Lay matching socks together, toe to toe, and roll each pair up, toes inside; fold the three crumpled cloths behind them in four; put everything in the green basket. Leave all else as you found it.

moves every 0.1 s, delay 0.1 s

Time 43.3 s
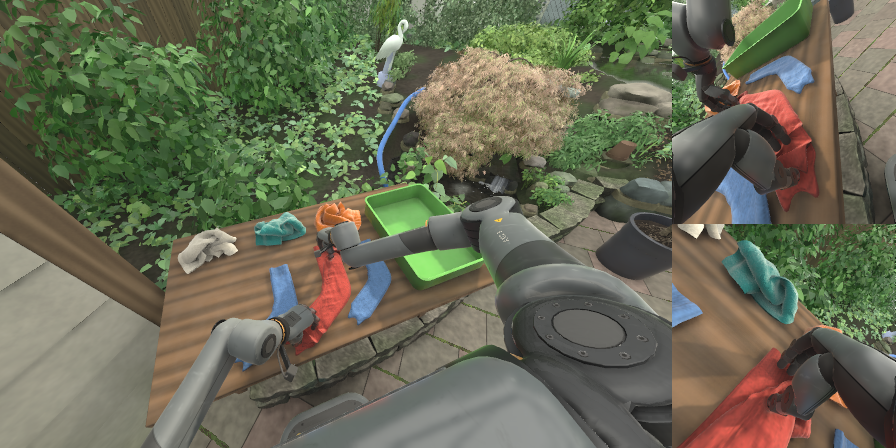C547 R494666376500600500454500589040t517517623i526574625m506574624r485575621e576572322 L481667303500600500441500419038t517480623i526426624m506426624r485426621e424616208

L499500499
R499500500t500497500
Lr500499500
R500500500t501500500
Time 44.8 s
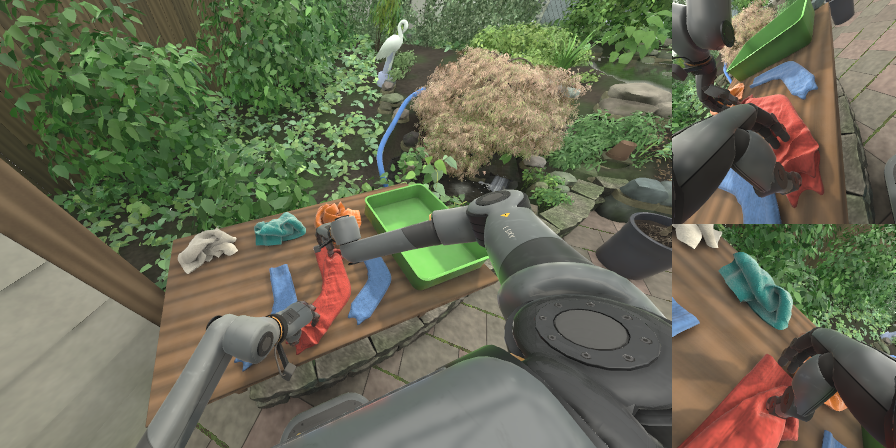C547 R494660377500600500454500589047t517515623i526578625m506578625r485579621e578569322 L481660303500600500442500419047t517485623i526421624m506422624r485421621e424616207

R508483504500502500500 L494483498
R514480508500503500500 L489481497
R517480509499503500500 L486480497
R517482509500503500500 L487483497e488495498
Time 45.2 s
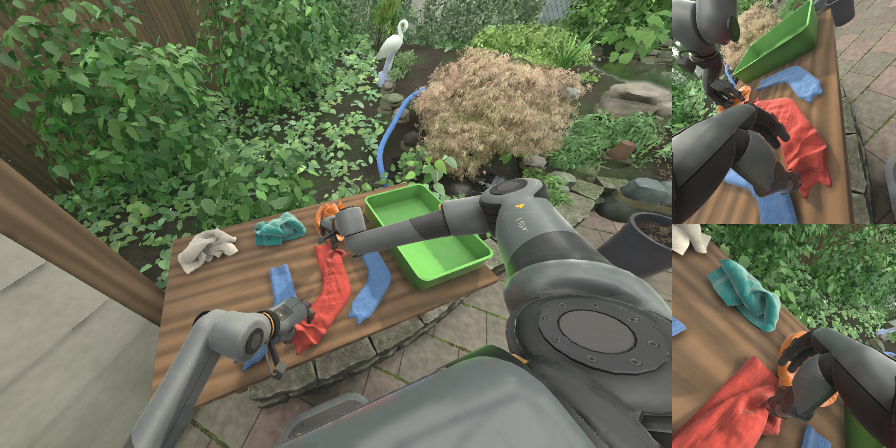C547 R499652379500600500457500590047t517515623i526578625m506578625r485579621e581563323 L477652302500600500442500419047t517485623i526421624m506422624r485421621e422615207

R514487507500503500500 L489487498
R508493504 L493492499
hold
R500500500
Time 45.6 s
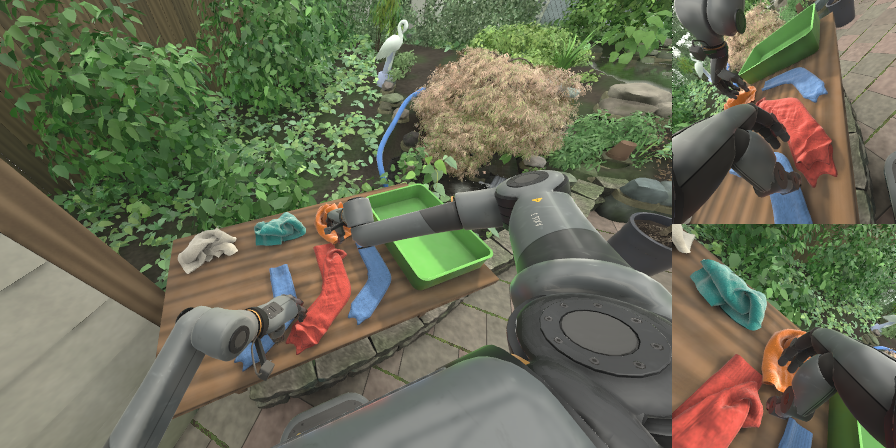C547 R503648382500600500460500592047t517515623i526578625m506578625r485579621e585558322 L473647301500600500442500419047t517485623i526421624m506422624r485421621e418613206

hold
R500500500500501500500t500501500i500499500r500499500
R502502499500504500500t500505500i500497500m500499500
R504505498500508500500t500502500i500498500m500498500r500498500
R506507498500512500500t500505500i500497500
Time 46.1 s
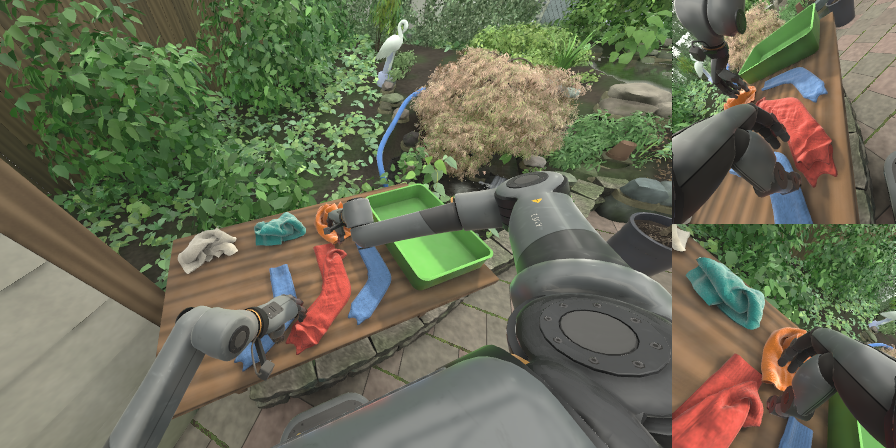C547 R504648381500600500464500593044t517517624i526577625m506578625r485578621e586559322 L473647301500600500442500419047t517485623i526421624m506422624r485421621e418613206

R507508497500515500500t501510498i500494499m500496499r500497500
R509509497500516500500t500501500i500499500m500499500
R509510496500517499500t500506499i500496499m500498499r500497500
R509511496500518499500t500496501i500501501m500499501e495509500
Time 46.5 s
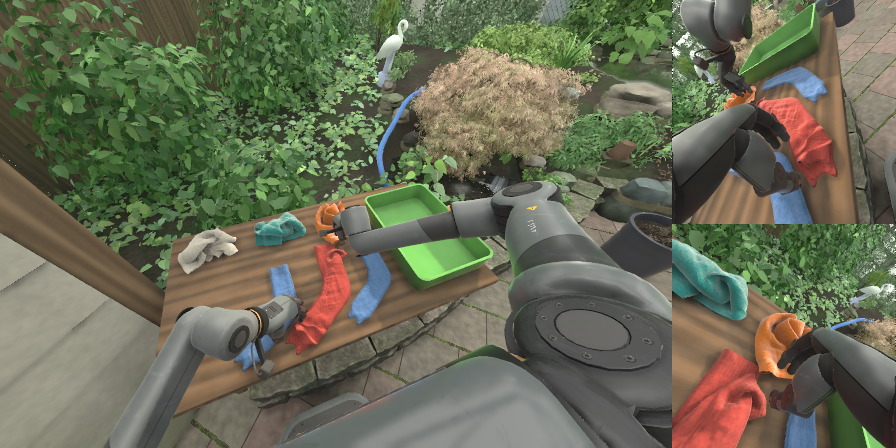C547 R508652380499600500486500599035t517523623i526573624m506575624r485575621e585563321 L473647301500600500442500419047t517485623i526421624m506422624r485421621e418613206

R509511497500517500500t500499500i500499500m500498500r500498500e494507501
R508511498500515500500t500500501i500499500m500500501e495508500
R506511497500513499500t500507499i500495499m500498500r500498500
R505511497500510499500t500501500i500499500m500499500r500498500
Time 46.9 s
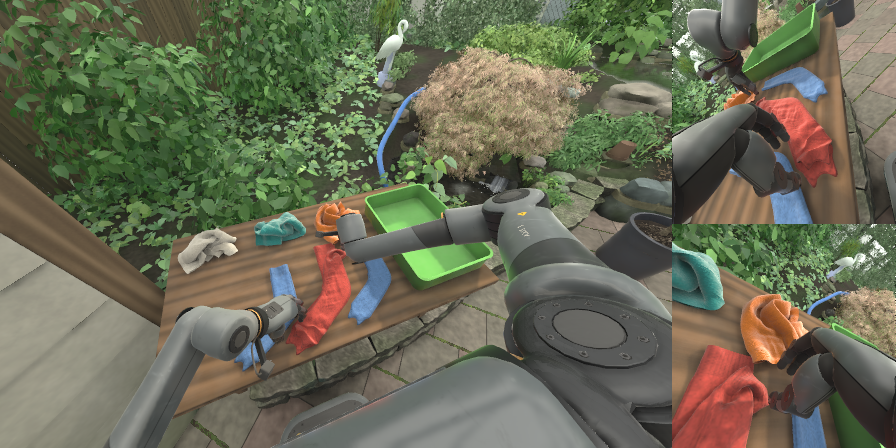C547 R511657379499600499511501599034t517522623i526572624m506574625r485573621e583567321 L473647301500600500442500419047t517485623i526421624m506422624r485421621e418613206

R503510498500506500500t500508498i500495499m500496499
R502510500t500497501i500501501m500498500
R500510500
R500510500500500500500i500503501
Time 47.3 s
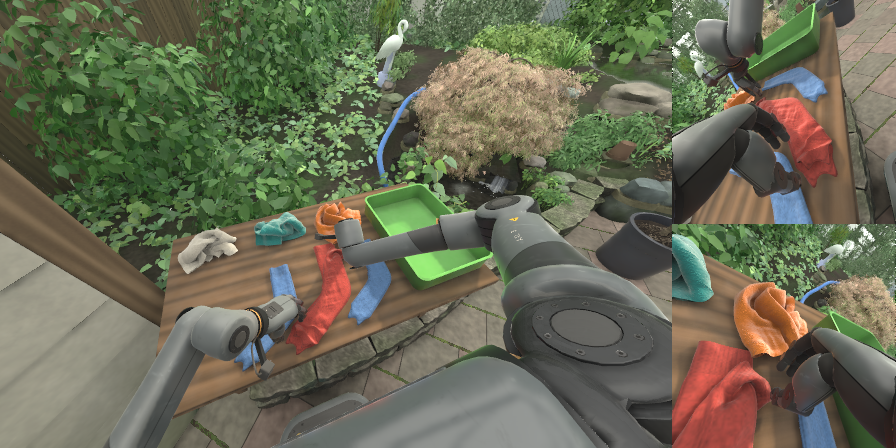C547 R512661378500600499518501598027t517526623i526569624m506571624r485571621e582570320 L473647301500600500442500419047t517485623i526421624m506422624r485421621e418613206

R500510500
R500509500
R500509500
R499507499
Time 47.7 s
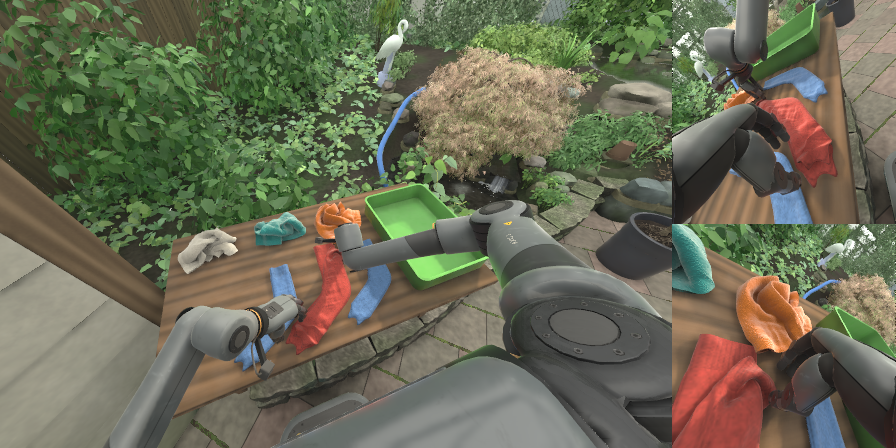C547 R512666378500600499518501598031t517523624i526571625m506571625r485571621e580573320 L473647301500600500442500419047t517485623i526421624m506422624r485421621e418613206

R500506500
hold
hold
hold
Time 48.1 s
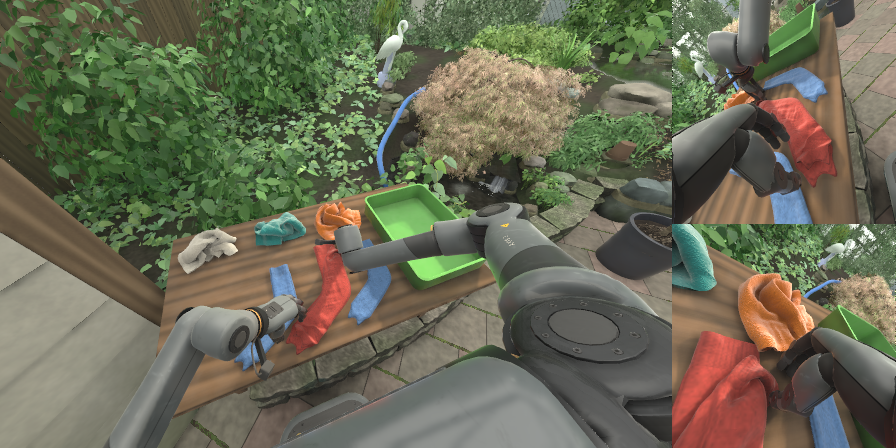C547 R512667379499600499518501598032t517523624i526571625m506571625r485571621e579574320 L473647301500600500442500419047t517485623i526421624m506422624r485421621e418613206

Rt500502500i500498500m500498500r500498500
Rt500506499i500496499m500499500r501493500
R500503499t500504500i500497500m500498500r500498500
Rt501506499i500497499r500495500
R501503499t502515496i499492498m500496499r500497500
Rt501502500i500499500m500499500r500498500
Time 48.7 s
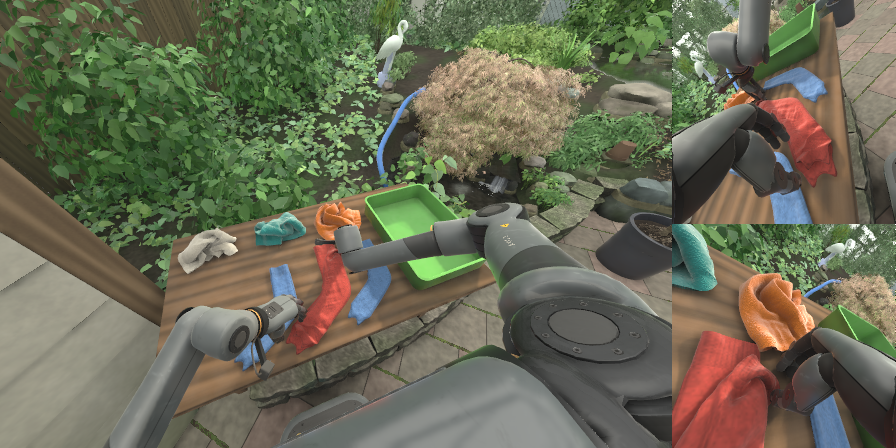C547 R512667379499600499518501598026t516525624i525568625m506569625r486567621e579574320 L473647301500600500442500419047t517485623i526421624m506422624r485421621e418613207

Rt501509498i500495499m500497499r500497500
Rt499494502i500503501m500499501r500502500
hold
Rt499492502
